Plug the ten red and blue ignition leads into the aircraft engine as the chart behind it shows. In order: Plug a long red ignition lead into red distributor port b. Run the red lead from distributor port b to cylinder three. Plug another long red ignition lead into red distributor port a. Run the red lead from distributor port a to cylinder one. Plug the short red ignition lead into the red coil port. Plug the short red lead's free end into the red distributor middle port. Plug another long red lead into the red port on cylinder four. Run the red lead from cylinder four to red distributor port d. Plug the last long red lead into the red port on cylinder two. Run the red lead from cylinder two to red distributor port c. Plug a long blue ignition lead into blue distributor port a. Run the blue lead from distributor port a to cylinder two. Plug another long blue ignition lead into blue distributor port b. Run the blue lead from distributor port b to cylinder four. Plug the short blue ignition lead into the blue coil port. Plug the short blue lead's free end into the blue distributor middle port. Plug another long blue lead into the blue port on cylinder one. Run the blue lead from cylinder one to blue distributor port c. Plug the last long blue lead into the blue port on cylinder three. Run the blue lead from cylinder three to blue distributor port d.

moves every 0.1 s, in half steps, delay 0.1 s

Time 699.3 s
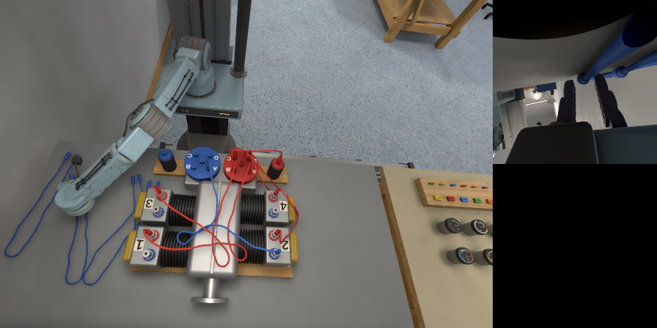C562 R368719348468564570409500459025e437655365

hold
hold
R500502500500500500475
hold
hold
hold
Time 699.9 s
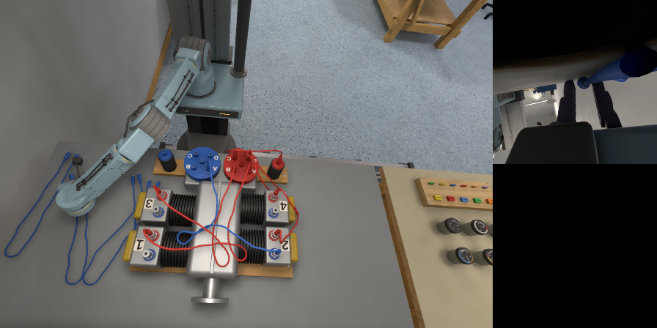C562 R368720348468564570409499459016e437656365

hold
hold
R500496500
R500466500
R503430501499500498500
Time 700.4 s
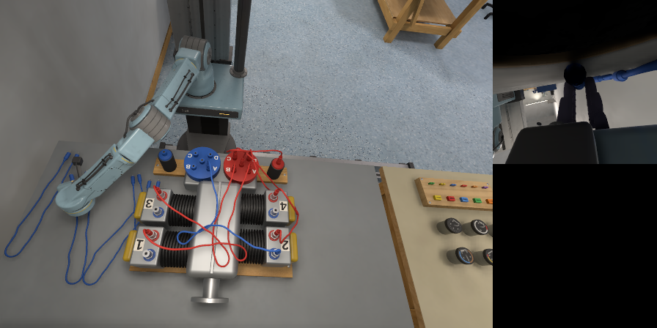C562 R368719348468564570409500459013e437656365

R514412500492500495500
R528412499485498491500
R542416499477498486500
R551422498472496483500
R556426497471496481500e540392536
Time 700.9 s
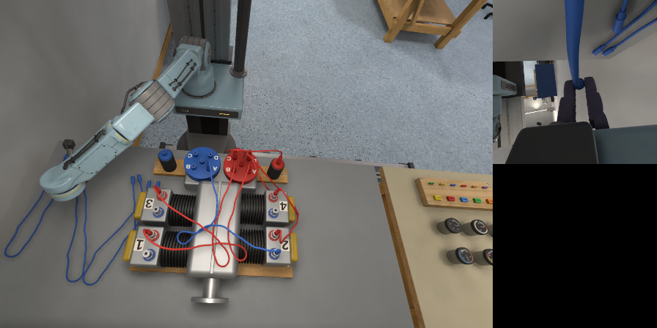C562 R374697348473575560409501458013e443634368

R560430497469496482500
R563438497469496482500
R565444498469496482500
R572454496469496482500
R578460495468496480500
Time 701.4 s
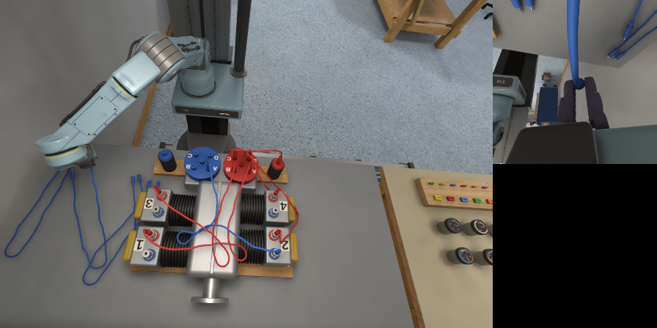C562 R391680347485593535412504453013e453606381

R582466497468494480500
R582472497469496482500e529438560
R586476496471496481500e529444560
R590480496471496481500
R593484497469496482500
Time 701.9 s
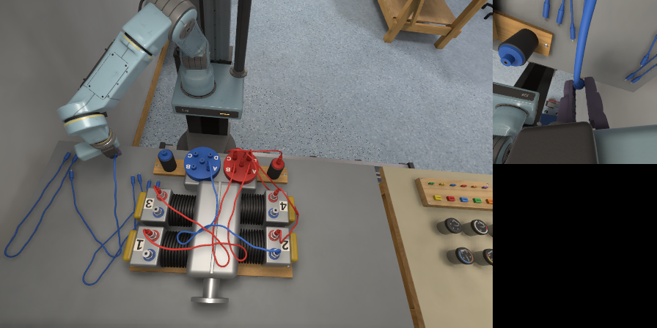C562 R414672346502600506415505448013e461587397

R599486498469496482500
R599488498469494482500
R596490497469496482500
R599492498468496480500e509470554
R597492499468494480500
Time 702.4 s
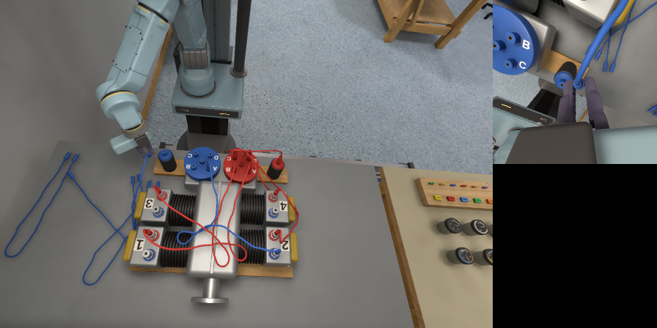C562 R441668346519596478418503443013e464575415

R599490498469494482500
R599490498469496482500
R590498499472496483500
R578506499475496483500
R556524497481498489500e490504492
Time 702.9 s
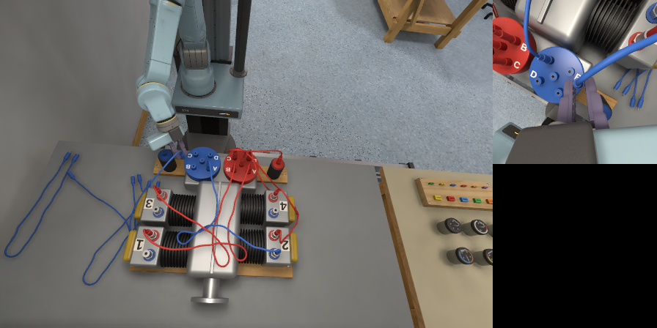C562 R466667346536582455421501439013e464569426

R529544498490500495500
R508540497
hold
R499502503
hold
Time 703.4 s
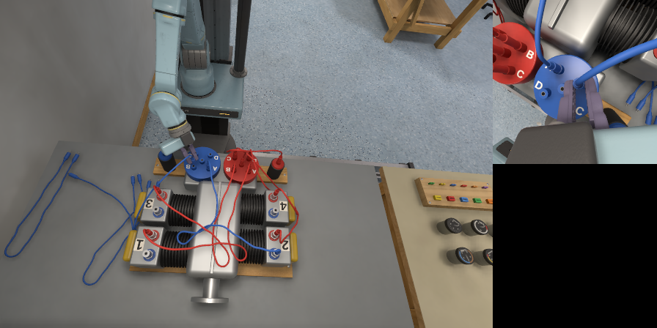C562 R472674346539577449421500439013e463571422

hold
R497506499
R494510499498500501500
R496512498
R500512500
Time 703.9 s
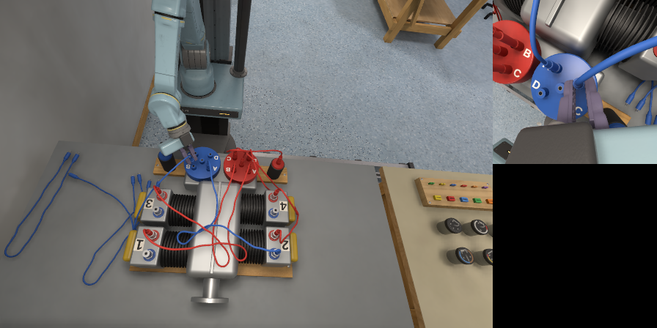C562 R472676345538577449421499439013e463572421

R500514500
R500516500
R500518500
R499520498
R499520498
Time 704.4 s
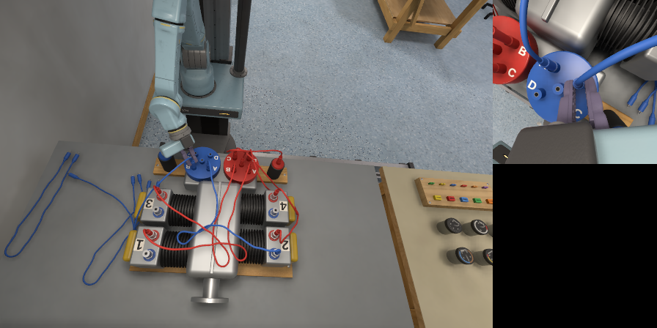C562 R472679346539576449421499439013e463573418

R499520498
hold
hold
R499506498
R499498498
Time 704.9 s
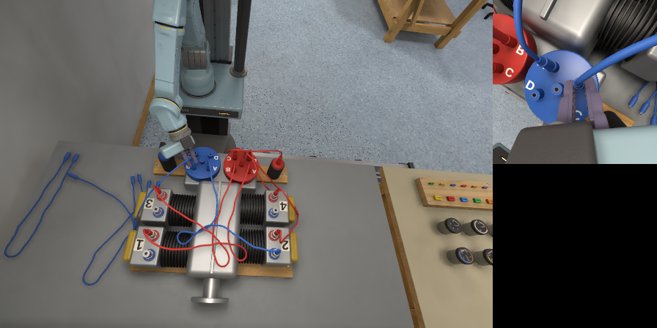C562 R472680346539576448421499439013e463574416

R499496498
hold
hold
R500496500498500501510
R500496500498500501508
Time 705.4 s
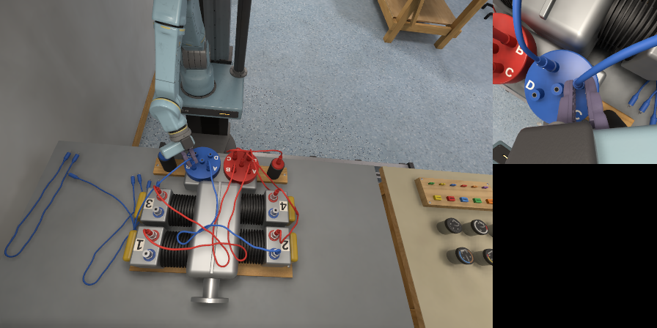C562 R472680346539577449421499439013e463574417

hold
hold
hold
R501500502
R502496506501500497500
R494466516
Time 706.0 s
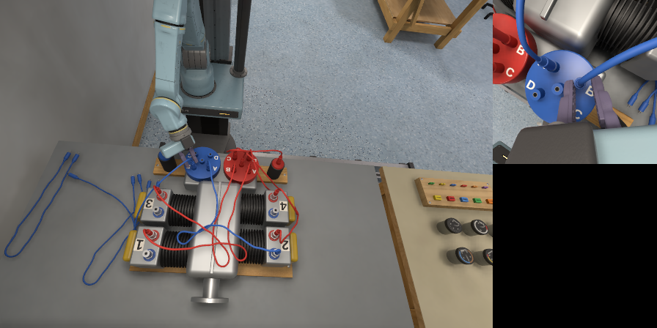C562 R472680346538577449421499439021e463573417

R478436524501498502500
R456438524505496508500
R437454517511494514500
R423478507518492520500e502496513
R413492502519490526500e504504488
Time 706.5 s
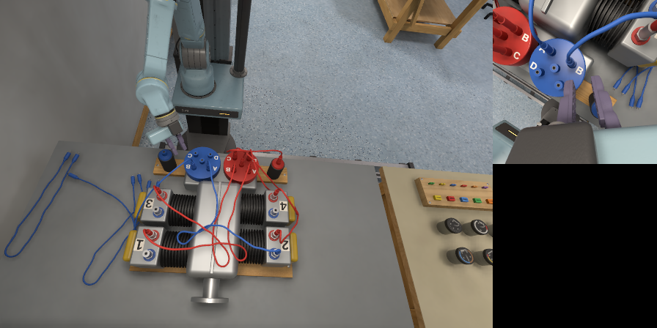C562 R461667351535582455423497436021e461568430

R406502499521490529500
R402506500524490530500
R405508500524488530500
R405510497522488531500
R402514500522488531500
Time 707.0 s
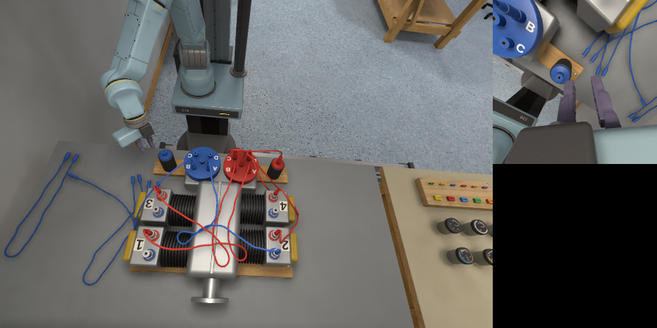C562 R436667351514596475432492427021e461571423

R402518500522490531500
R403524498521490529500e500534438
R403530498521488529500
R405536497521488529500
R403542498521490529500
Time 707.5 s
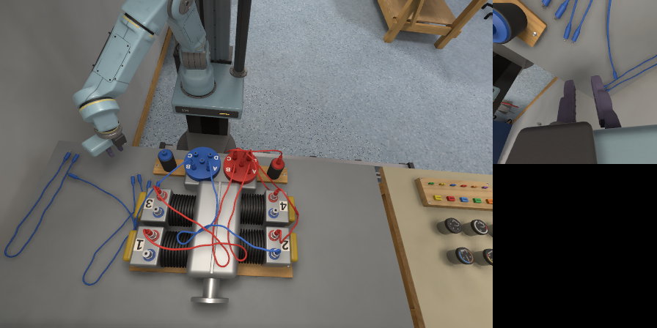C562 R409674350489599495443490419021e460579408

R405548497523490528500
R405554497524488530500
R405558497521488529500e491574427
R405562497521488529500
R405564497521488529500
